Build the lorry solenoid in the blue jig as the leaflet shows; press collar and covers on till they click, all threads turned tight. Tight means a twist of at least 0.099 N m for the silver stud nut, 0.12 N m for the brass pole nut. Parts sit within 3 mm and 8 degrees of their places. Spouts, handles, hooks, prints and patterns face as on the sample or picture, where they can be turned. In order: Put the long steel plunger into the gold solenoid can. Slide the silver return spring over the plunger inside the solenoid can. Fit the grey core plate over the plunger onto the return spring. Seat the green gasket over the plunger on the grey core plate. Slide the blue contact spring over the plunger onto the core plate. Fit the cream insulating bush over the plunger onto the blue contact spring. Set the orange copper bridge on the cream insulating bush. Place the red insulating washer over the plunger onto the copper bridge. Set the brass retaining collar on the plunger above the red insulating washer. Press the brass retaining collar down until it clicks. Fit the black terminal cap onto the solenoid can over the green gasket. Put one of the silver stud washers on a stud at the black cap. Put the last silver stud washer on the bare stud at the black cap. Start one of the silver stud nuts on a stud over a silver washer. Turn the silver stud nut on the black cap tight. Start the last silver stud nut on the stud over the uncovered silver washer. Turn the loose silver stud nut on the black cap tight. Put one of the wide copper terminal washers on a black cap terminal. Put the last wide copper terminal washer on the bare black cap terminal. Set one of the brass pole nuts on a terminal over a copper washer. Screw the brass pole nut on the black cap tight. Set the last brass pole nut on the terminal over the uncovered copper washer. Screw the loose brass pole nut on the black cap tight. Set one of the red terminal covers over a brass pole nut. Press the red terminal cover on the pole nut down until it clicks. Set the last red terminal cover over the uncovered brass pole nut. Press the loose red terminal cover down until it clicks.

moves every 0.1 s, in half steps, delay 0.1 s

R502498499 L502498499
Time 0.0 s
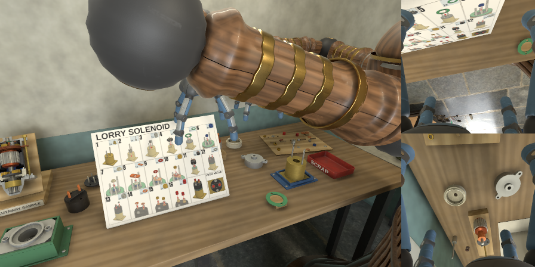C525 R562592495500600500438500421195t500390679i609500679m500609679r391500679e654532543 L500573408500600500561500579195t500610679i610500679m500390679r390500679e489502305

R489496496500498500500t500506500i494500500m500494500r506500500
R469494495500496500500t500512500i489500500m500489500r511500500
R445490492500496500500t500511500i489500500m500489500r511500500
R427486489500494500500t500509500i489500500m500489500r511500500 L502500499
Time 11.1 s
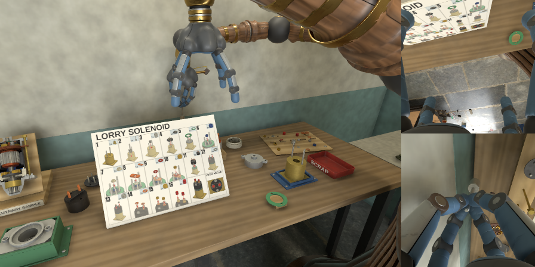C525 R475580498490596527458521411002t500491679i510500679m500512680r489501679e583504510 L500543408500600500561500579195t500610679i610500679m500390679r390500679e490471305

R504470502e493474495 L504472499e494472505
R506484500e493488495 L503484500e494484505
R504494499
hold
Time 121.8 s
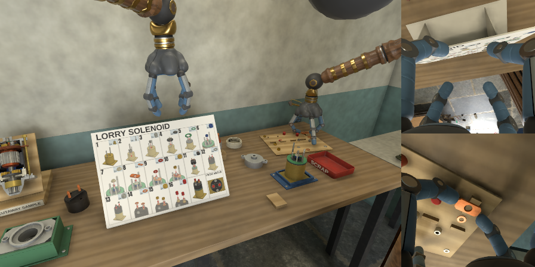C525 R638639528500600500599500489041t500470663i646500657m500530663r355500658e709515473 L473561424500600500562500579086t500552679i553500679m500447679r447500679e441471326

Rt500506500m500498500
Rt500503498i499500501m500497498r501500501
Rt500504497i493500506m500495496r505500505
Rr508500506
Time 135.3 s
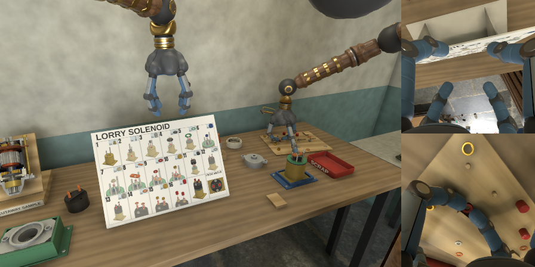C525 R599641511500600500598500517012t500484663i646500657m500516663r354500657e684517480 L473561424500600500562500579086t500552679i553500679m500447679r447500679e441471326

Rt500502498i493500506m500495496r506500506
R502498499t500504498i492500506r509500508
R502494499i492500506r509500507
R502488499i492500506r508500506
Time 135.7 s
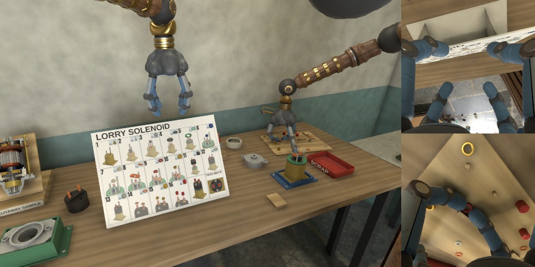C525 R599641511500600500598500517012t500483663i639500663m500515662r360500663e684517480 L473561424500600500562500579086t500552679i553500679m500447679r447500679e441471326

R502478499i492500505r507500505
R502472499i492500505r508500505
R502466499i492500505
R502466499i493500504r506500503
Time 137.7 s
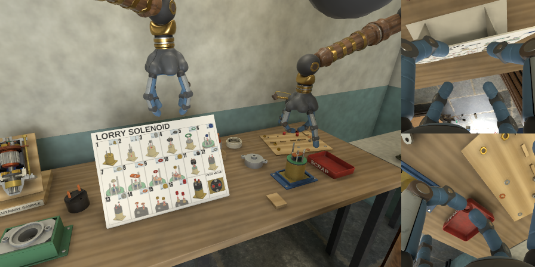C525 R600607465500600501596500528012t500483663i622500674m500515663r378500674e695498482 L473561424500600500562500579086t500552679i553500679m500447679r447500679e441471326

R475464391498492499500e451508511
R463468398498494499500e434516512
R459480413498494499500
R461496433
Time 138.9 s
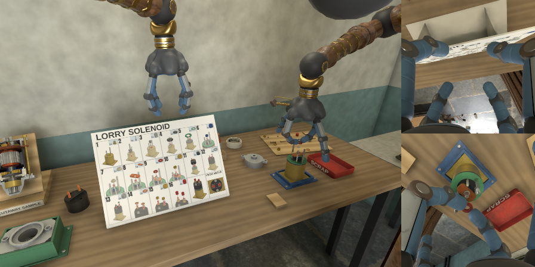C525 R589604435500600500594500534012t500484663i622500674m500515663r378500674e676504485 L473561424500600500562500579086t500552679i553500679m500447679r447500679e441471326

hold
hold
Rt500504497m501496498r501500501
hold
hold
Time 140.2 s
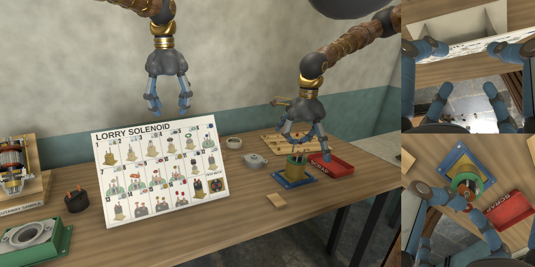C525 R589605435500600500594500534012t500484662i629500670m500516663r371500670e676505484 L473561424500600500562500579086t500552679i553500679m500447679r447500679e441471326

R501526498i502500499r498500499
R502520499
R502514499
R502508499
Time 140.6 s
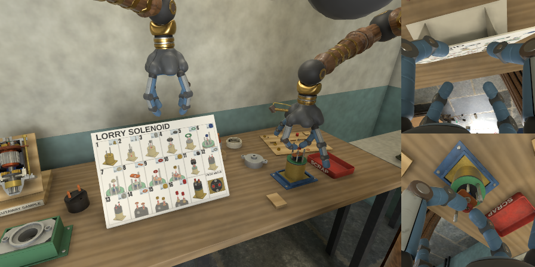C525 R589610435500600500594500534012t500484662i632500668m500516663r368500669e675508484 L473561424500600500562500579086t500552679i553500679m500447679r447500679e441471326

R502506499
R502504499
R502504499m500496497
R502504499
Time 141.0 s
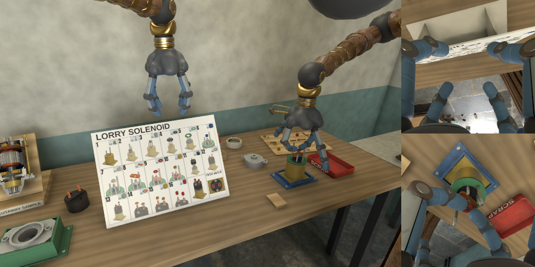C525 R589612435500600500594500534012t500484662i632500668m500516663r368500669e675509484 L473561424500600500562500579086t500552679i553500679m500447679r447500679e441471326

R502506499
R502508499
R502510499
R502508499
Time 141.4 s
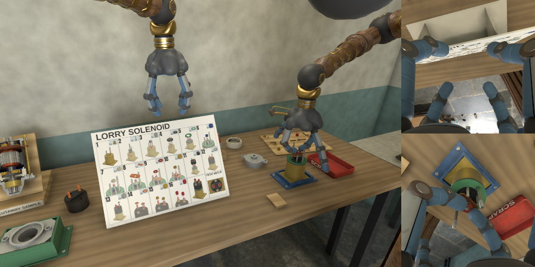C525 R589613435500600500594500534012t500484662i632500668m500515663r368500669e675510483 L473561424500600500562500579086t500552679i553500679m500447679r447500679e441471326

R502506499
R502504499
hold
hold
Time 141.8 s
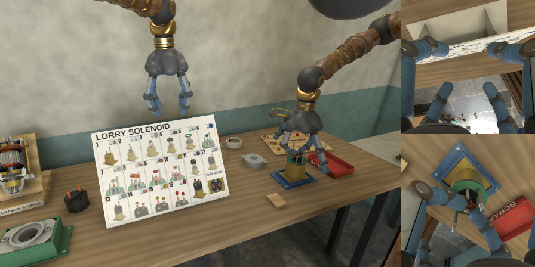C525 R589615435500600500594500534012t500484662i632500668m500515663r368500669e675510483 L473561424500600500562500579086t500552679i553500679m500447679r447500679e441471326

hold
Rt500501500m500498499
Rt500500499m500499500
Rt500499500m500501500
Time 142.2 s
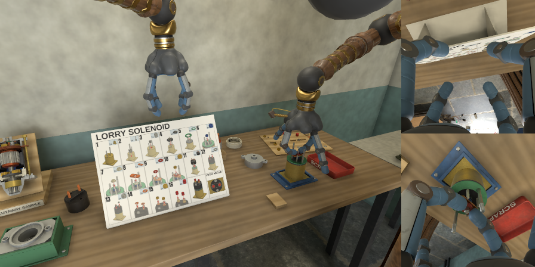C525 R589615435500600500594500534012t500484663i632500668m500515663r368500669e675510483 L473561424500600500562500579086t500552679i553500679m500447679r447500679e441471326

Rt500498500m500502500
Rt500497500m500504500
Rt500496500i501500499m500505500r499500499
Rt500496500i507500495m500505500r493500495
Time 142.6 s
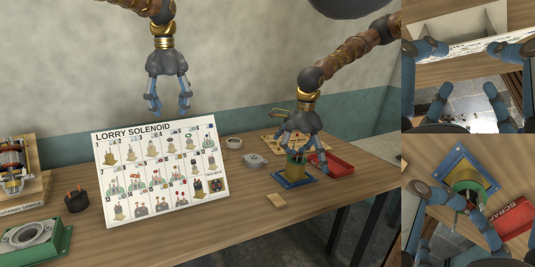C525 R589615435500600500594500534016t500481662i632500668m500518663r368500669e675510483 L473561424500600500562500579086t500552679i553500679m500447679r447500679e441471326

Ri510500492m500504500r489500492
Ri511500492r489500491
Ri508500494r493500494
R502490499i505500496r497500497
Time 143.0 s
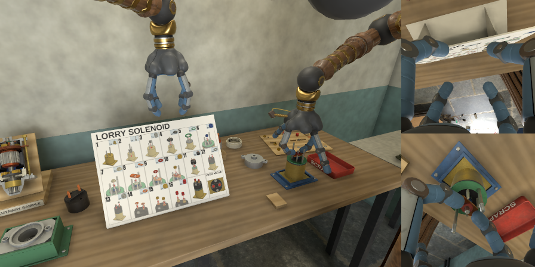C525 R589615435500600500594500534024t500478662i643500660m500522663r358500661e675510483 L473561424500600500562500579086t500552679i553500679m500447679r447500679e441471326

R502474499r495500496
R502450501
R503426503
R508430529500492500500
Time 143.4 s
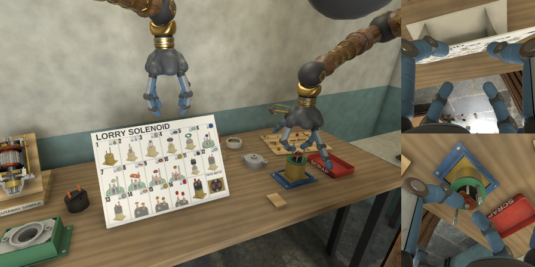C525 R589607435500600500594500534025t500478662i645500658m500522663r355500659e676504485 L473561424500600500562500579086t500552679i553500679m500447679r447500679e441471326

R514458575500478500500e541450502
R518494609500468500500
R519522620500464500500
R517536621500462500500
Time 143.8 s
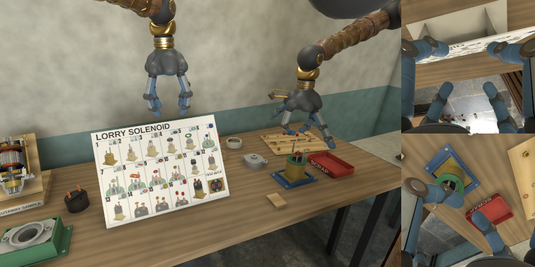C525 R591601453500600500586500550025t500478662i646500658m500522663r354500658e685495484 L473561423500600500562500579086t500552679i553500679m500447679r447500679e441471326

R511540620500460500500
R503542618500460500500
R495542617502460501500
R489544616502460501500
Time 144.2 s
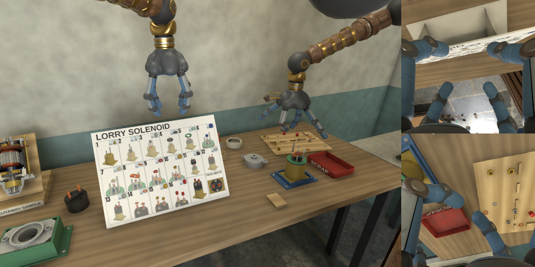C525 R593610479501600499568500574025t500478662i646500658m500522663r354500658e685494484 L473561424500600500562500579086t500552679i553500679m500447679r447500679e441471326

R481544615501462502500
R473544615503462503500
R470544612504460501500
R469542599502462501500
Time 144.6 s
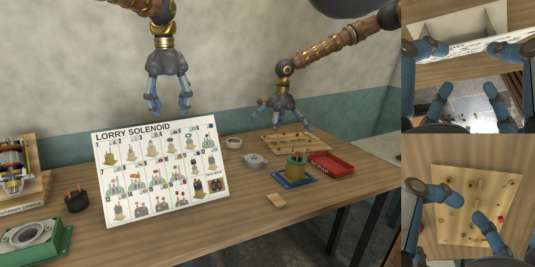C525 R588620505500600499543501590025t500478662i646500658m500522663r354500658e675501485 L473561424500600500562500579086t500552679i553500679m500447679r447500679e441471326

R472542583502468501500
R481540559504478501500
R491536533504488501500
R499524512
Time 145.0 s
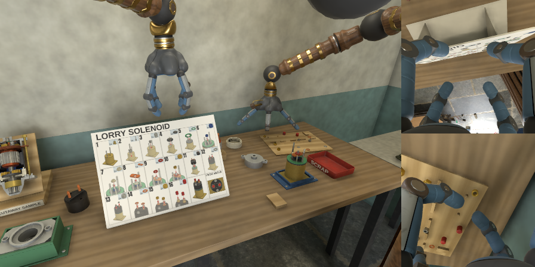C525 R582629522501600499523501597025t500478662i646500658m500522663r354500658e665509484 L473561424500600500562500579086t500552679i553500679m500447679r447500679e441471326

R500510500
hold
hold
R502498499
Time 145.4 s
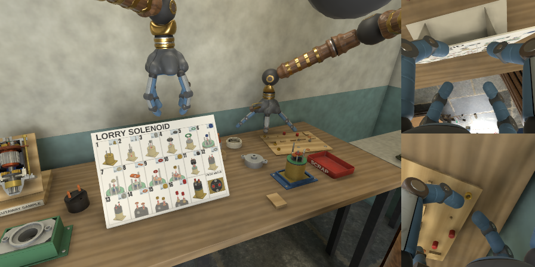C525 R582631523500600500523500597025t500478662i646500658m500522663r354500658e665510484 L473561424500600500562500579086t500552679i553500679m500447679r447500679e441471326

R502506499
R502518499
R502528499
R502534499
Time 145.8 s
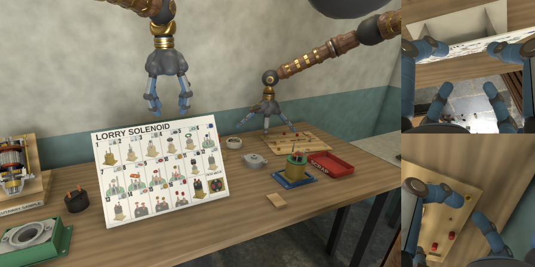C525 R582634523500600500523500597025t500478662i646500658m500522663r354500658e663512483 L473561424500600500562500579086t500552679i553500679m500447679r447500679e441471326

R502530499
R502522499
R502514499
R501508498
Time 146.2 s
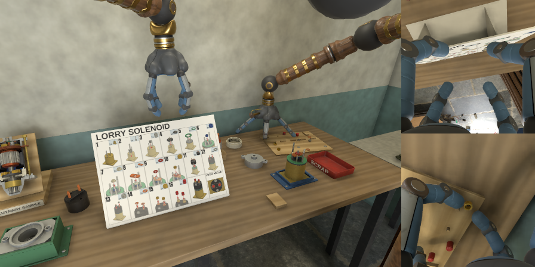C525 R582641523500600500523500597025t500478662i646500658m500522663r354500658e662516482 L473561424500600500562500579086t500552679i553500679m500447679r447500679e441471326

hold
hold
Rt500502501m500498501
Rt500504501m500496501
Rt500504500m500495500
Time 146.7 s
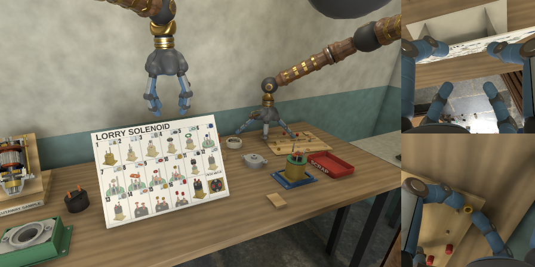C525 R582641523500600500523500597023t500479663i646500658m500521663r354500658e661516482 L473561424500600500562500579086t500552679i553500679m500447679r447500679e441471326

Rt500505500m500495500
Rt500505500m500495500
Rt500505500m500495500
Rt500505500m500495500
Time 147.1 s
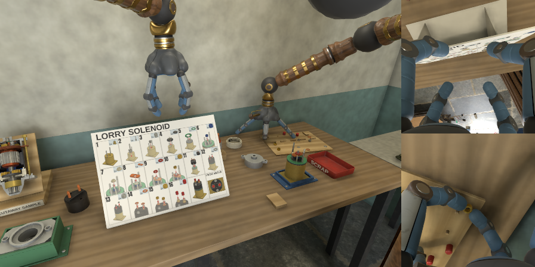C525 R582641523500600500523500597011t500485663i646500658m500516663r354500658e661516482 L473561424500600500562500579086t500552679i553500679m500447679r447500679e441471326

Rt500501499i499500501m500498498r501500500
Rt500502497i493500506m501496496r504500504
Rr508500506
Rt500504498i492500506m500494497r508500506
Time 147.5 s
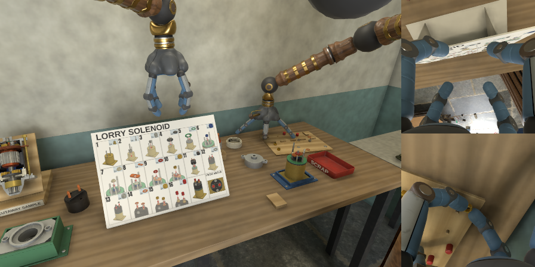C525 R582641523500600500523500597009t500486662i642500661m500514662r356500660e661516482 L473561424500600500562500579086t500552679i553500679m500447679r447500679e441471326

R502494499i492500506r508500506
R502486499i492500506r508500506
R502478499i492500505r508500505
R502472499i492500505r508500505
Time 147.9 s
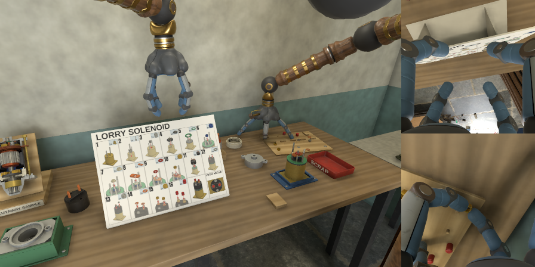C525 R582640523500600500523500597008t500487663i633500668m499514663r366500667e662514482 L473561424500600500562500579086t500552679i553500679m500447679r447500679e441471326

R503468497i494500504r508500505
R502466499i493500504r507500504
R502476499r507500504
Ri497500501
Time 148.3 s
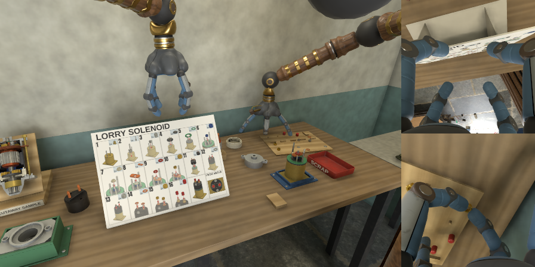C525 R582633523500600500523500597008t500487663i625500673m499514663r376500673e664510484 L473561424500600500562500579086t500552679i553500679m500447679r447500679e441471326

Ri497500501
hold
R502496499
R503480497
R505462489e512488503
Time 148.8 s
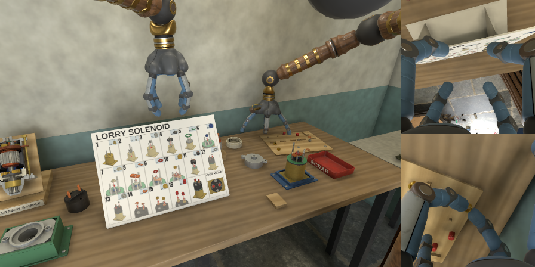C525 R582632523500600500523500597008t500487663i621500674m499514663r379500674e665509484 L473561424500600500562500579086t500552679i553500679m500447679r447500679e441471326

R511450468500510500500
R518446445500520500500
R527448422500528500500
R532454403500534500500
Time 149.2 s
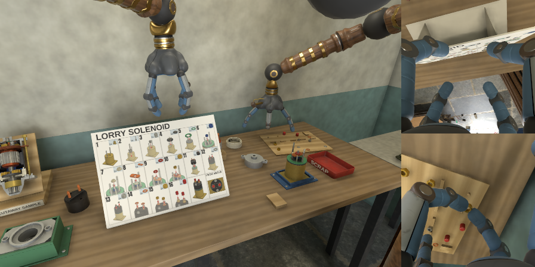C525 R584622514500600501532499595008t500487663i621500674m499514663r379500674e674501485 L473561424500600500562500579086t500552679i553500679m500447679r447500679e441471326

R533460393498536501500
R532466390498536501500
R528468389498536499500
R520468387496536499500
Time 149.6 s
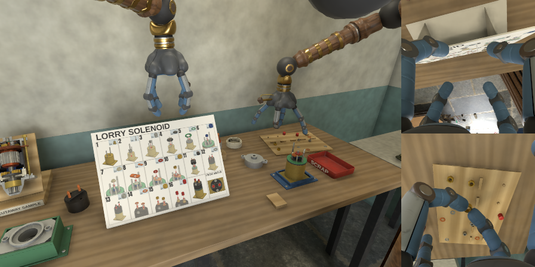C525 R591613491499600501557499582008t500487663i621500674m499514663r379500674e685494485 L473561423500600500562500579086t500552679i553500679m500447679r447500679e441471326

R513468385496536499500e513500498
R506468385498536499500
R498468385498536499500
R494468386498536499500
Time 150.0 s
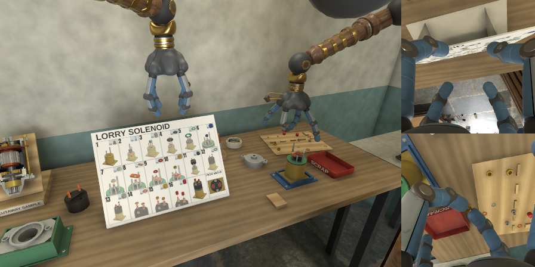C525 R593606467499600501577500564008t500487663i621500674m499514663r379500674e687493484 L473561424500600500562500579086t500552679i553500679m500447679r447500679e441471326

R489470387498536499500
R487474392498534499500
R487486407498530499500
R491498422498524499500
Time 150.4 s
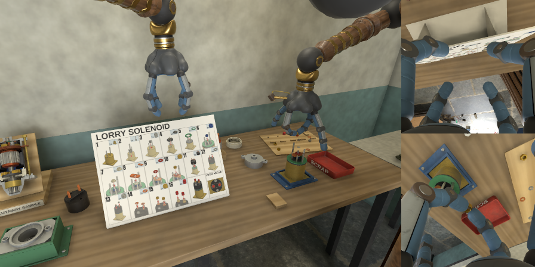C525 R590600443499600500591500541008t500487663i621500674m499514663r379500674e679498485 L473561424500600500562500579086t500552679i553500679m500447679r447500679e441471326

R497512453
R502520480
R502516492
hold
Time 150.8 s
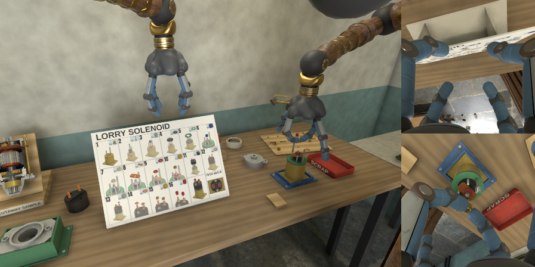C525 R589603435500600500594500534008t500487663i621500674m499514663r379500674e675502485 L473561424500600500562500579086t500552679i553500679m500447679r447500679e441471326

hold
hold
hold
Rm502495497
hold
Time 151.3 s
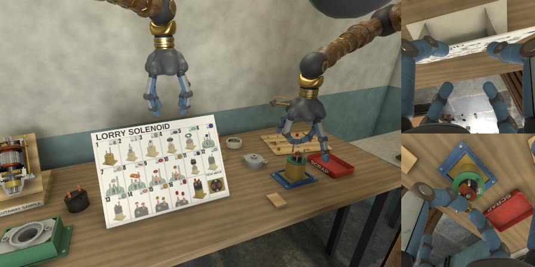C525 R589603434500600500594500534008t500487663i621500674m499514663r379500674e675503485 L473561424500600500562500579086t500552679i553500679m500447679r447500679e441471326

hold
R502512499
R502524499
R502528499
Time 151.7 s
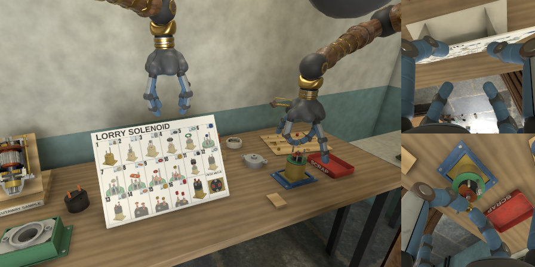C525 R589606434500600500594500534008t500487663i621500674m501514663r379500674e675504484 L473561424500600500562500579086t500552679i553500679m500447679r447500679e441471326

R504526499
R502518499
R502510499m499495496
R502506499
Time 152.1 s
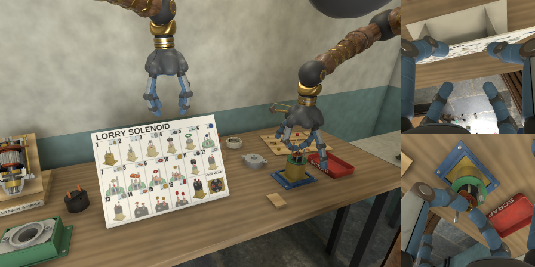C525 R589611434500600500594500534008t500487663i621500674m501514663r379500674e674507484 L473561424500600500562500579086t500552679i553500679m500447679r447500679e441471326

R502506499
R502504499
R502504499
R502506499
